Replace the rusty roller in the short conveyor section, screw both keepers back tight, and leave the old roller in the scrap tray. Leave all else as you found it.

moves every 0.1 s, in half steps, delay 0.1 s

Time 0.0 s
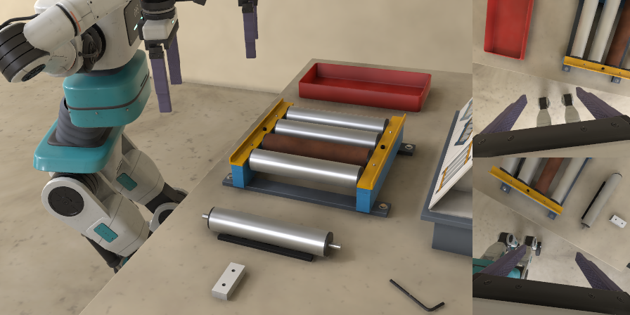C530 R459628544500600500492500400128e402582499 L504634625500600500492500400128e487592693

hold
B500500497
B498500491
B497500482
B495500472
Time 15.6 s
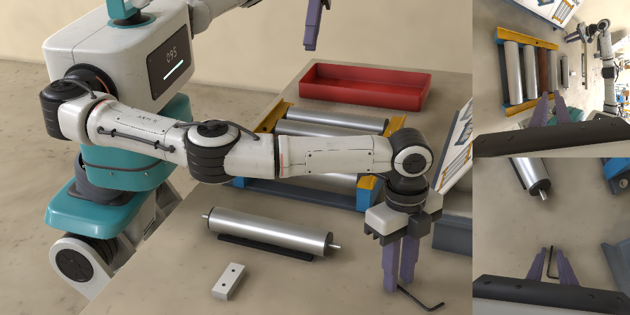C530 R560684451500600500586500551028e485614457 L536621583477571433477430433016e504609673

hold
R500502500
R500502500500500500472
hold
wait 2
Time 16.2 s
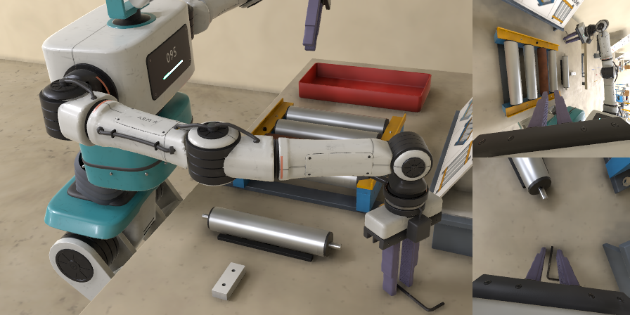C530 R560685451500600500586500550028e485614457 L536621583477571433477430433016e504609673

hold
hold
hold
R500498500 L500500500
R500492500
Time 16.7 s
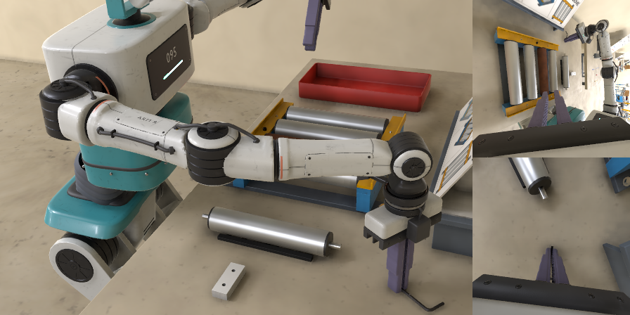C530 R560685450500600500586500550005e485614457 L536621583477571433477430433016e504609673

R500478500
R500466500
R500456500
R500450500
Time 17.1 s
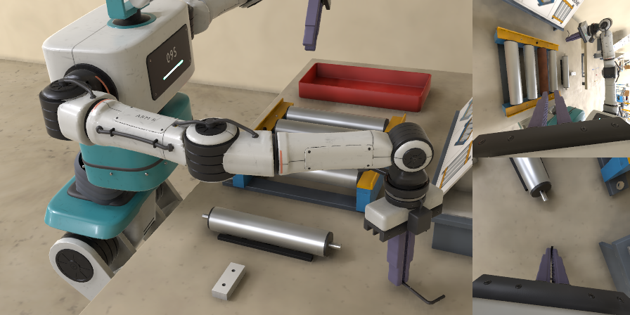C530 R560680450500600500586500550005e485612457 L536621583477571433477430433016e504609673

R500456500
R500470500
R500486502
hold
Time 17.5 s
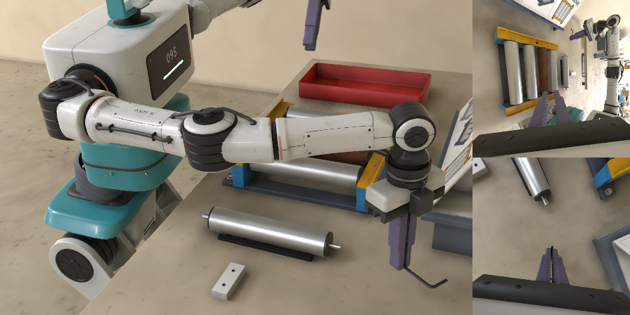C530 R560672450500600500586500550005e485608457 L536621583477571433477430433016e504609673

hold
hold
R500494500
R500486500
R500474500
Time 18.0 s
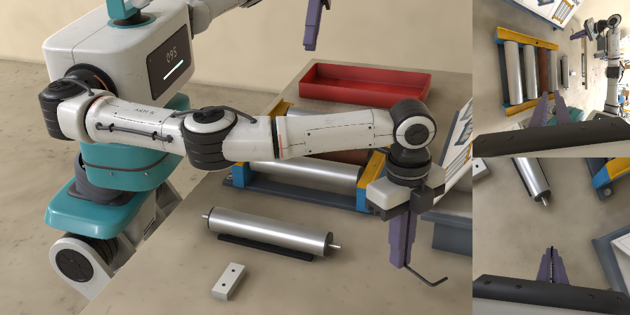C530 R560671451500600500586500550005e485608457 L536621583477571433477430433016e504609673

R500464500500498500500
R500456500502488500500
R500452502504474498500
R499456508508454495500
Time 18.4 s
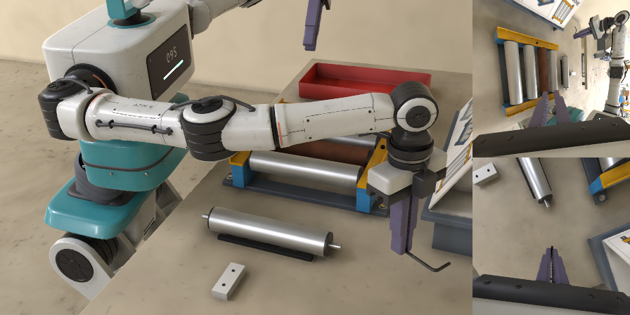C530 R560663451500600501583499556005e485604458 L536621583477571433477430433016e504609673

R494460517511440493500
R489468527511432491500
R486474536511428489500
R482478542513428487500
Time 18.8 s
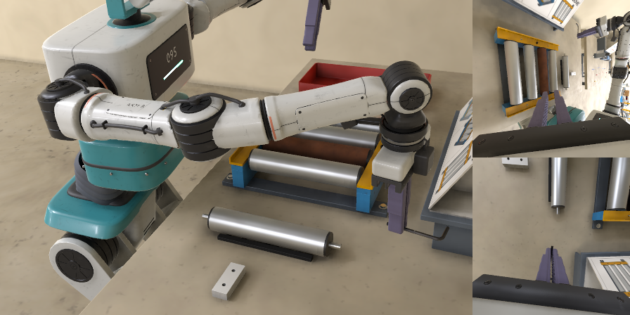C530 R558655455504599509549490587005e482601453 L536621583477571433477429433016e504609673

R481482544513428487500
R479482547510428485500
R481482546510430481500
R481482546510430479500
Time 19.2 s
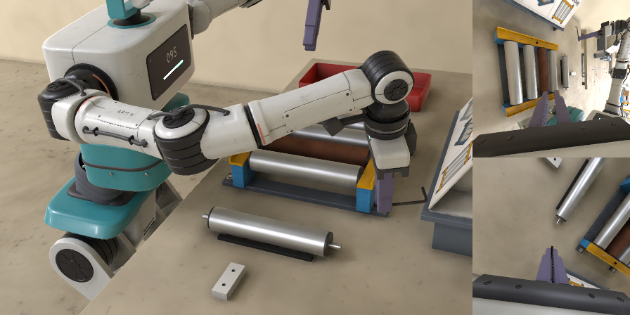C530 R555651464507598519502481598005e477602446 L536621583477571433477429433016e504609673

R479482547508430479500
R479480547508430477500
R481480544507430475500
R481480544507432471500
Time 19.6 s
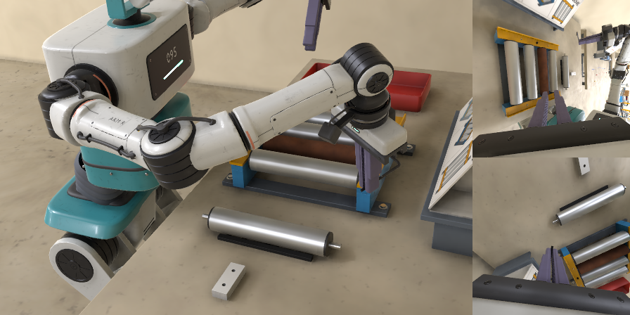C530 R550646475511595531443481580005e472604441 L536621583477571433477429433016e504609673

R481480546507432469500
R481482546505432469500
R481480544505434467500
R481480546504436465500
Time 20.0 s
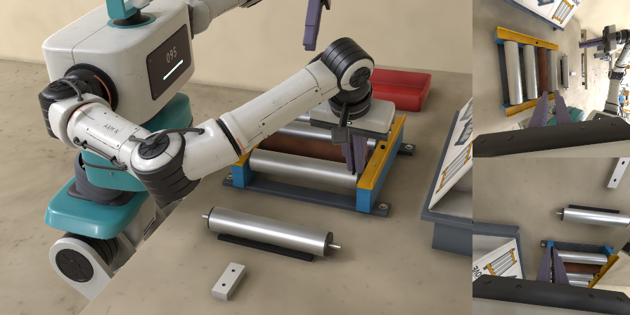C530 R546642484514591539411495545005e469607438 L536621583477571433477430433016e504609673

R481480544502436464500
R481480546502436462500 L500500498
R479480547502438462500 L497500492
R481480544502438460500 L491500473
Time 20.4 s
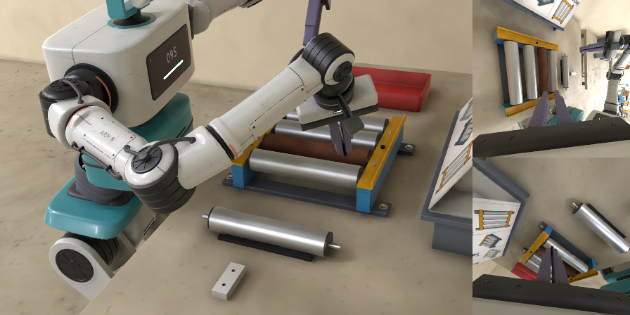C530 R542637495518585550403525493005e466611436 L536621582477571433477429433016e504609673

R481480544501440458500 L487498449
R481480544501442454500 L480496424
R481480544501442454500 L474494404
R481480544501444454500 L471494395
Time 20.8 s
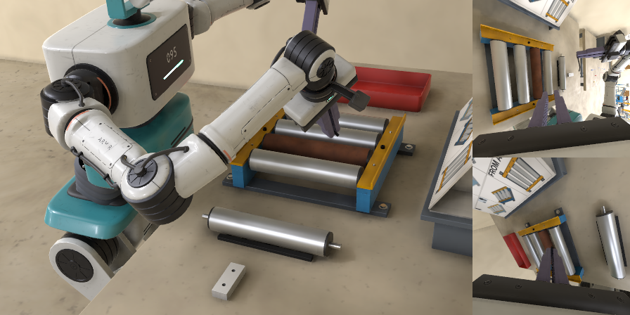C530 R538633505521578558430554454005e465615435 L532620569477571434477430433016e509609669

R481482544499448454500 L470496393e552490442
R485488544500458460500 L471502395e550488438
R490498541499468470500 L471510400e544496441
R498512536500482484500 L474528410e536502444
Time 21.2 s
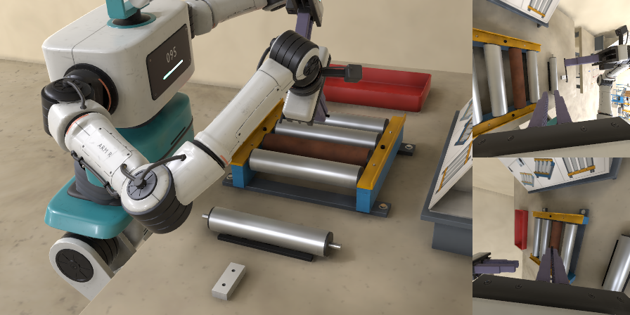C530 R534630514523572565466569436005e464619435 L526620549477571434477430432016e521608656

R503522532501492494500 L476542422e527508455
R507522523 L482542444
R506514515 L490534465
L496520484
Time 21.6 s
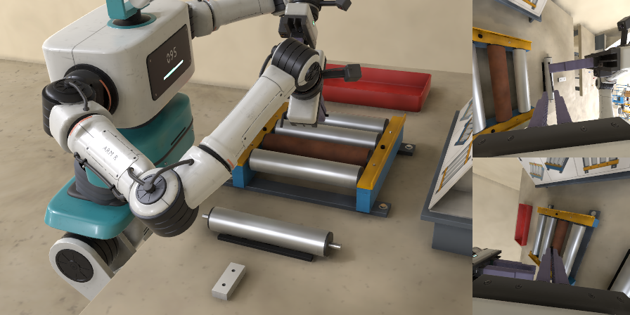C530 R535634521523570567478571433005e466622437 L521628531477571434477430433016e527609646

hold
hold
R500502500
L500500500
hold
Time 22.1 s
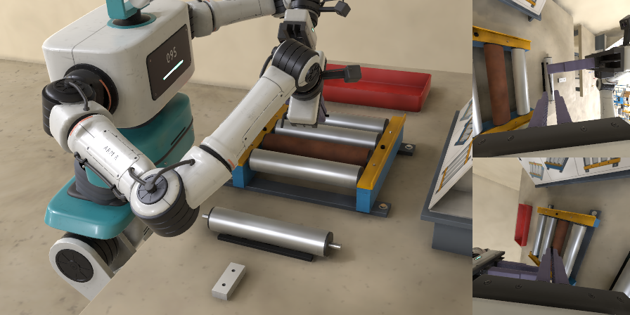C530 R535634521523570567477571433005e466622437 L520630530477571433477430433016e528610644

L500502498
L500504496
L497510490
L494518483
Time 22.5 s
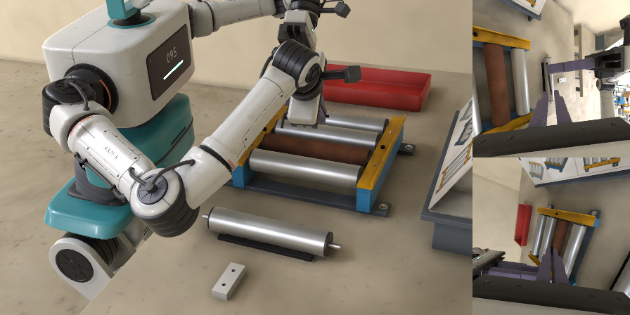C530 R535634522523570567477571433005e466623437 L520630530477571433477430433016e528610644

L492522479
L491524477
L492522481
L494516485
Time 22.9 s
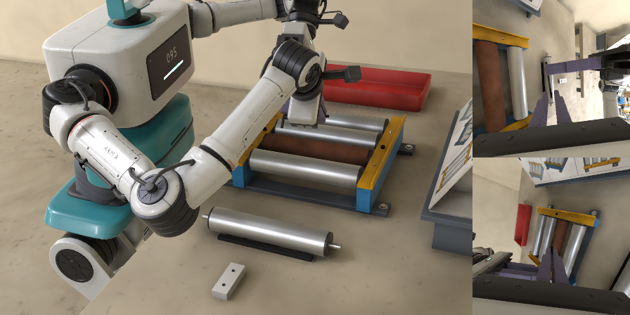C530 R535634522523570567477571433005e466623437 L519635526477571433477430433016e529612641

L497510490
hold
hold
L500500500500500500484
hold
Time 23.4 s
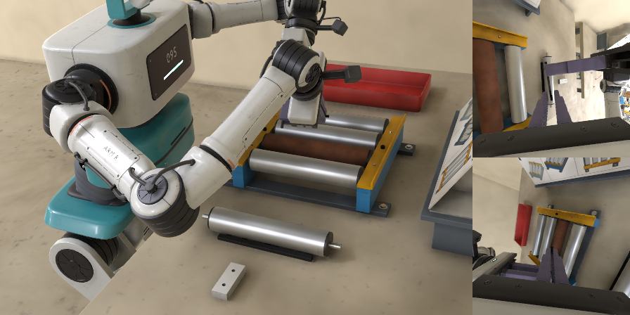C530 R535634522523570567477571433005e466623437 L518637523477571433477430433016e530613640

hold
hold
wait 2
R500500500498500500518
hold
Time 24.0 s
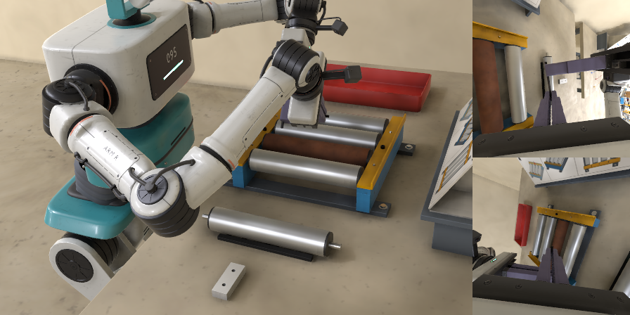C530 R535634522523570567477571433005e466623437 L518637523477571433477430433004e530613639

R500500500500500500500
hold
hold
hold
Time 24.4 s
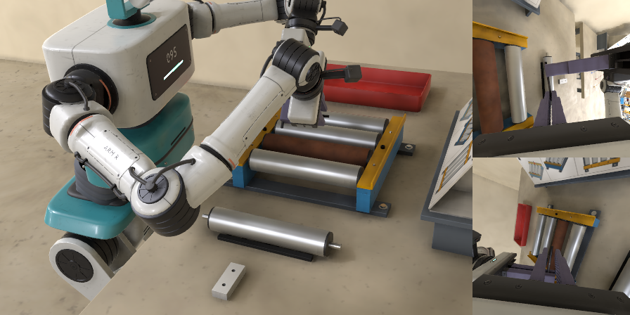C530 R535634521523571567477571433023e466622437 L518637523477571433477430433004e530613639

R495494494
R491484487
R481466472
R467446455
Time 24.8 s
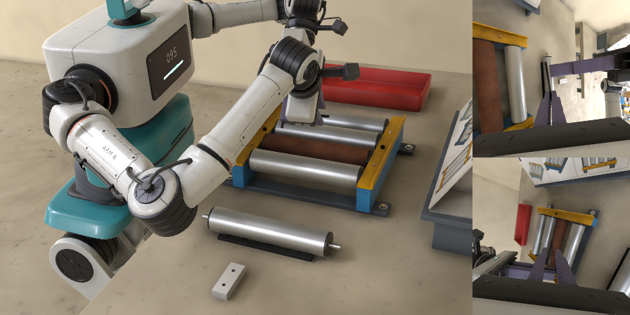C530 R533632519523571567477571433023e466622436 L518637523477571433477430433004e530613639

R456432444 L504500502
R453426439 L515500504
R460434446 L527502507499506494500
R469452459 L541504510500516486500
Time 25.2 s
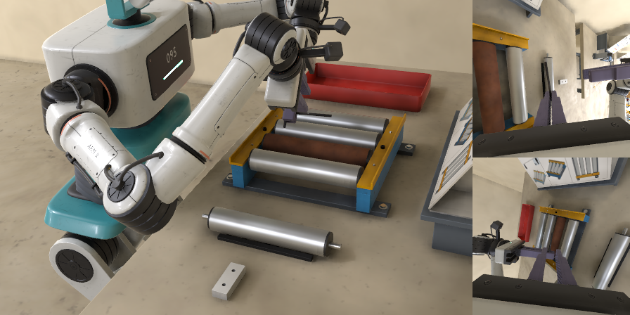C530 R524617507523571567477571433023e459616431 L520637524477571433476430433004e530613640

R481474476 L550504513501532470500
R493490491 L554504516501550454500
L556506516502564441500
L556506518503576437500e513478466
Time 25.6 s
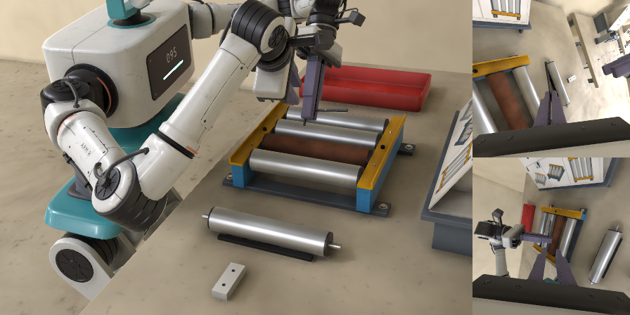C530 R521612503523571567477571433023e456613429 L529638526478576439448437442004e531613637

R500500500e498492498 L556506518503582437500
L556506518506586439500
L556506518506588443500
L556506518506590447500
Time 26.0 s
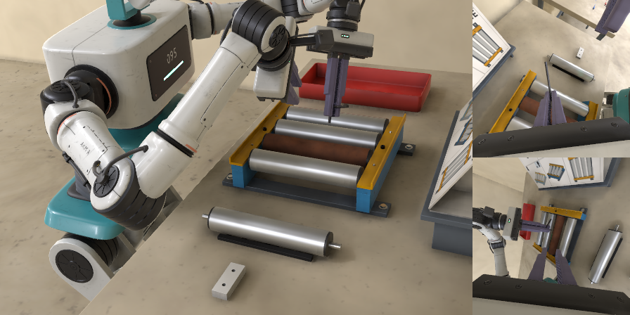C530 R521612503523571567477571433023e455612429 L542639530482586453404474489004e533609629

L556506518507592451500
L556506518509594455500e505474457
L556506518512596459500e502472462
L556504520512596463500
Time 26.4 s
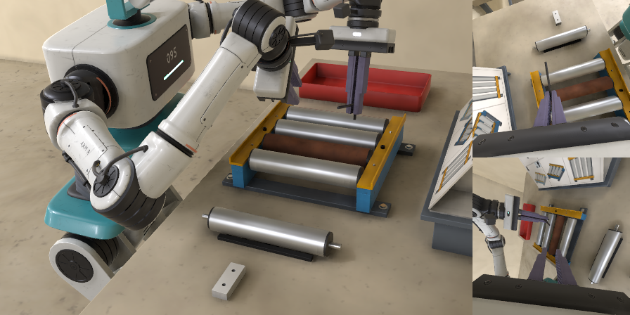C530 R521612503523571567477571433023e455612429 L556641535488595471422509562004e535606619

L554506518513598466500
L550510517515600472500
L540520514518600476500
L527528511516596480500
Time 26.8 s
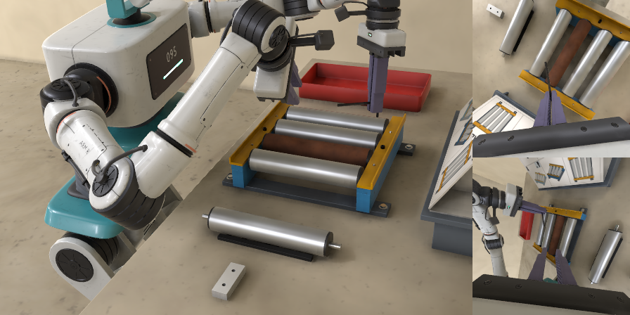C530 R521612503523571567477571433023e455612428 L567643538494599488488512599004e535601609

L515532508515580486500e498498480
L507528505511558491500e500498486
L502516502508536495500
hold
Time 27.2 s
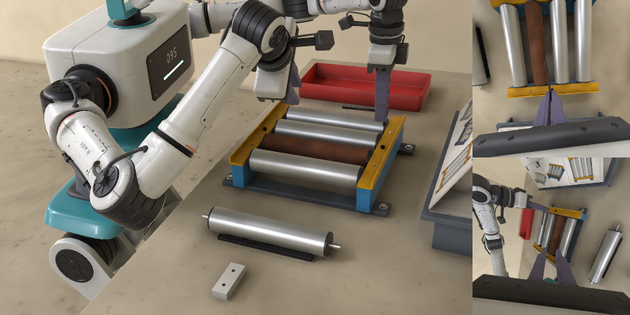C530 R521612503523571567477571433023e455612429 L570649540500600499541501591004e534601604

L500502500500504500500
L500502500
hold
hold
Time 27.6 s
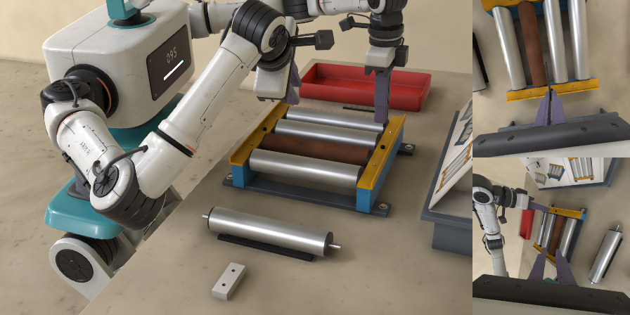C530 R521612503523571567477571433023e455612429 L570649540500600500544500590004e534601603

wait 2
L500504500
L500512500
L500524500
L500532502
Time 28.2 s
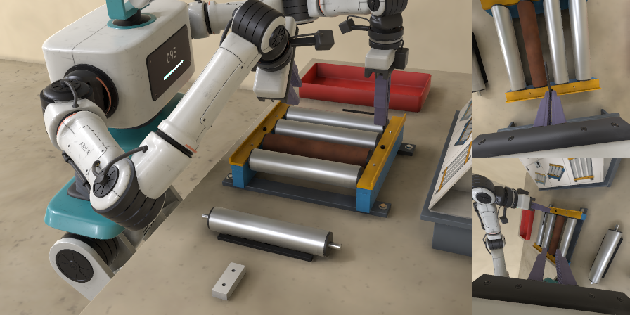C530 R521612503523571567477571433023e455612429 L570651540500600500544500590004e534602604

L500536502
L500536502
L500530500
L500522500
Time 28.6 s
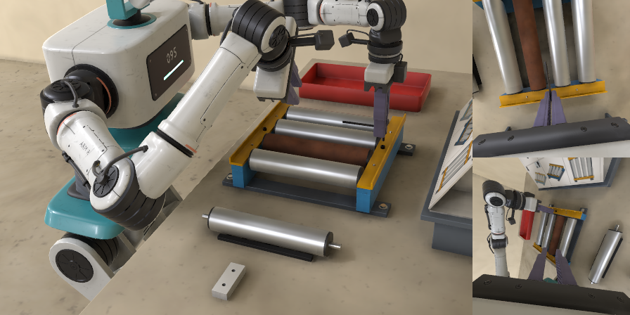C530 R521612503523571567477571433023e455612429 L570658540500600500544500590004e535606605

L500514500
L500510500
L500506500
L500504500
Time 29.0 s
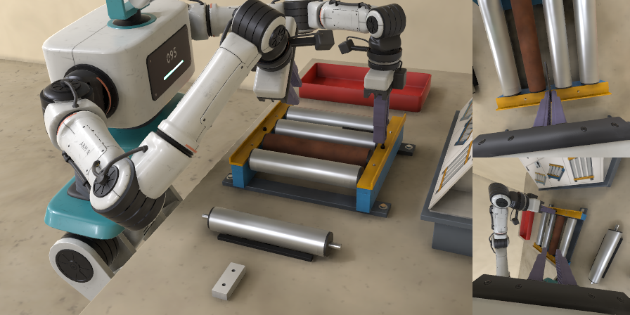C530 R521612503523571567477571433023e455612429 L570662540500600500544500590004e535608605

hold
hold
L500500498500474500500
L500500496500446500500
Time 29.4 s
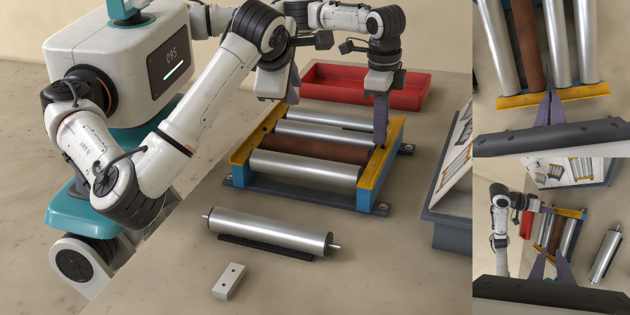C530 R521612503523571567477571433023e455612429 L570662540500600500542500591004e535608606

L499500494500420500500e500496496
L499500494500402500500
L501500494500394500500
L503500494500392500500
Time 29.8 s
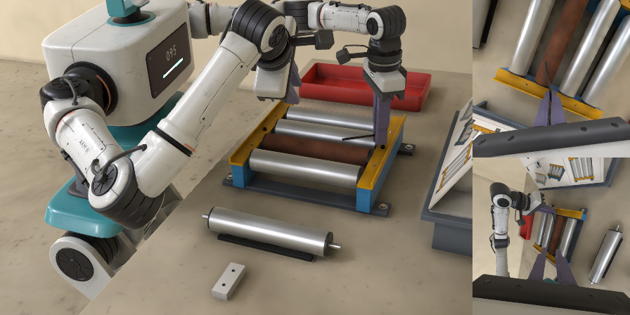C530 R521612503523571567477571433023e455611428 L570662539500600500489500599004e535608604

Re502500500 L503500494500392500500e499498492
L506500495500392498500
L506500495500392500500
L506500497500392500500
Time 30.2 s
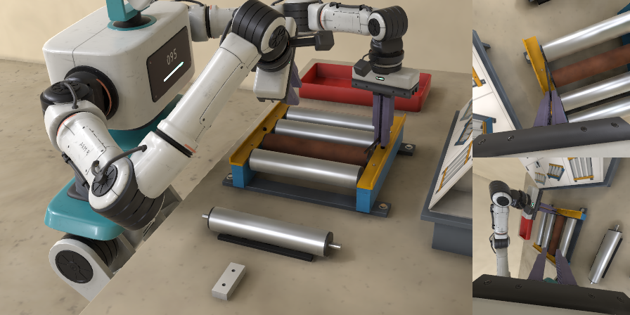C530 R521612503523571567477571433023e455612428 L571662538500600500414500552004e535608603

L506500499500392500500
L506500501500394500500e500496498
Re502506502 L506500501500392500500
L506500503500392500500
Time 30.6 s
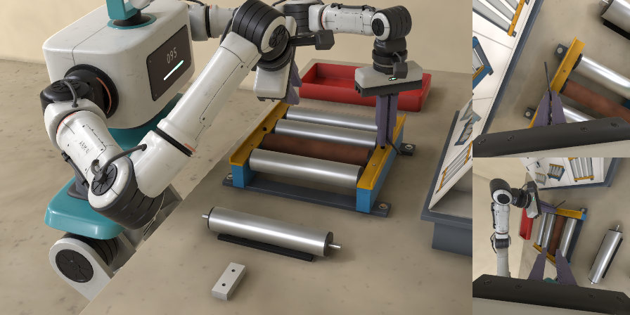C530 R521612503523571567477571433023e455611428 L572662538500600500401500484004e534609601

L506500503500392500500
L505500506500392500500
L503500506500392500500
L503500508500392500500e502500504
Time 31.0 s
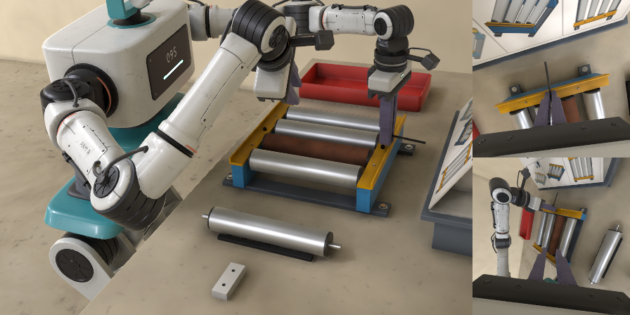C530 R521612503523571567477571433023e455612429 L573662539500600500453500411004e534610601

L501500508500392500500e501500506
L499500506500392500500e501504506
L497500506500392500500
L497500506500392500500
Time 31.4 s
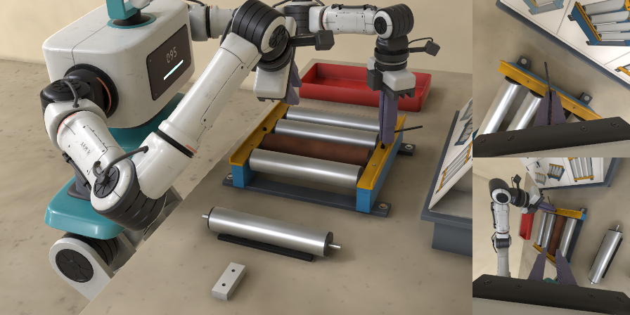C530 R521612503523571567477571433023e455612429 L573662540500600500523500403004e535610602

L494500505500392500500e501502508
L494500505500392500500
L494500503500394500500
L494500503500396500500
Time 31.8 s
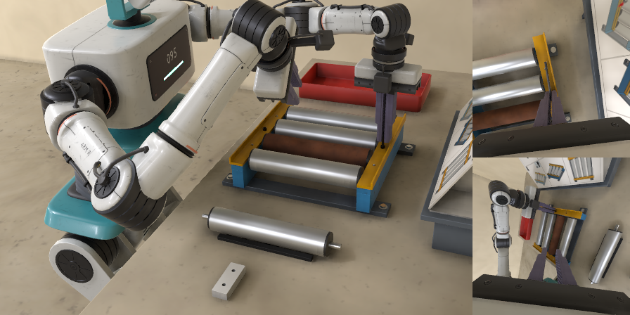C530 R521612503523571567477571433023e456612429 L573662541500600500587500450004e535611604

L494500501500412500500
L496500500500436500500
L498494500
L500488500500504500500e500486502
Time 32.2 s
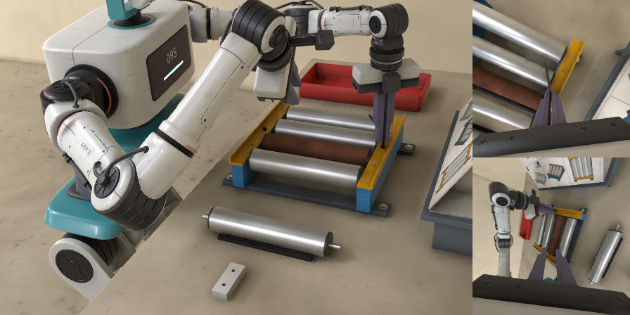C530 R521612503523571567477571433023e456612429 L571662541500600500599500512004e535613604

L502488500500534500500
L504496502500556500500
L506502499500582500500
L506500497500604500500
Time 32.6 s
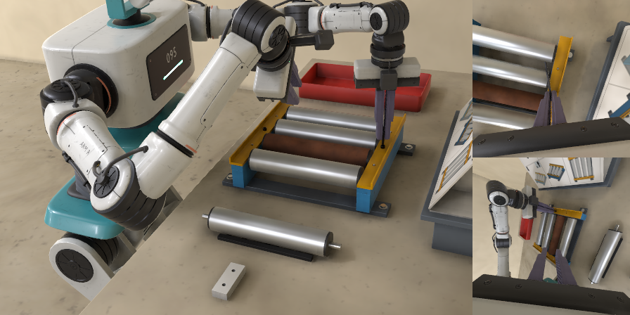C530 R521612503523571567477571433023e455612429 L572661541500600500599500484004e535611604

L506500495500614500500
L506500495500614500500e501488494
L505500493500614500500
L503498492500616500500
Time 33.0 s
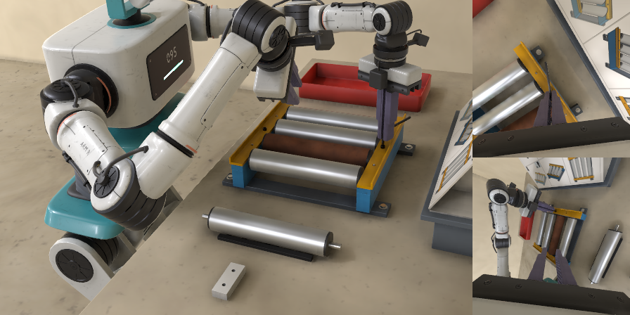C530 R521612503523571567477571433023e455612429 L573661541500600500554500416004e535610603

L501500492500616500500
L499500494500616500500
Re500502500 L499500494502616500500e499490494
L497500494502616500500
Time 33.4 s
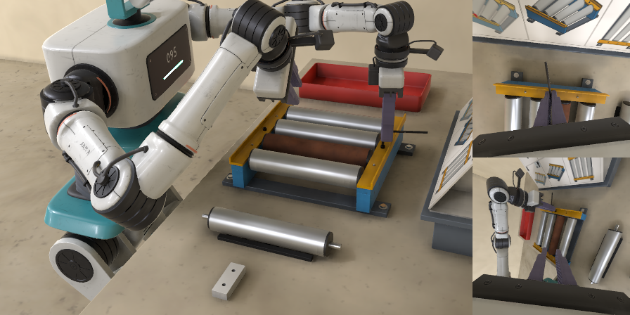C530 R521612503523571567477571433023e455612429 L573661539500600500469500405004e535609601

L495500492500614500500
L493500495500614500500
L494500497500616500500
Re502500500 L494500499500616500500e501492506
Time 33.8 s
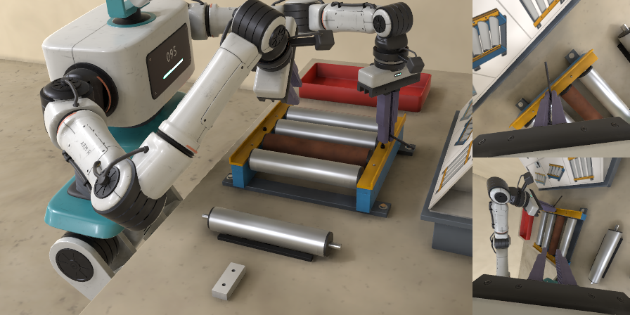C530 R521612503523571567477571433023e456612429 L572661538500600500407500462004e534608601

L494500501500616500500
L492498501500616500500
L492498503500614500500
L494500505500614500500
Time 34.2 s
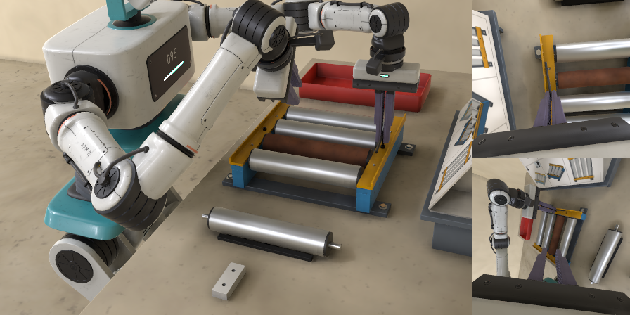C530 R521612503523571567477571433023e456612429 L571660538500600500407500537004e534608602

L495500507500616500500e503494508
L497502506500616500500
L499500506500616500500
L499500508500610500500
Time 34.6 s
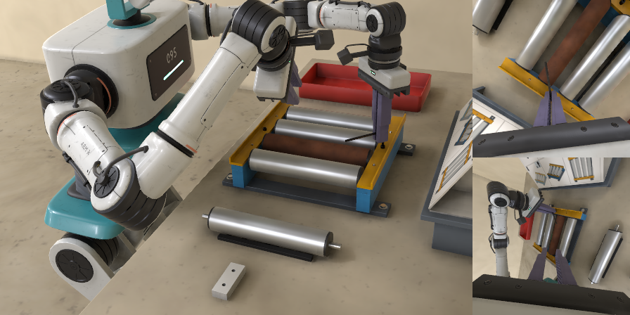C530 R521612503523571567477571433023e456612429 L570661539500600500469500595004e535607604

L501500506500592500500
L500500504500568502500e499494506
L500504502500536502500
L500506500500512500500
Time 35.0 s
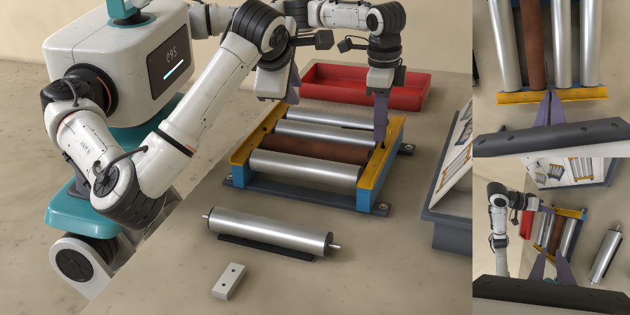C530 R521612503523571567477571433023e455612429 L570661540500600500539500592004e535607605

L500510500
L500508500
L500506500
hold
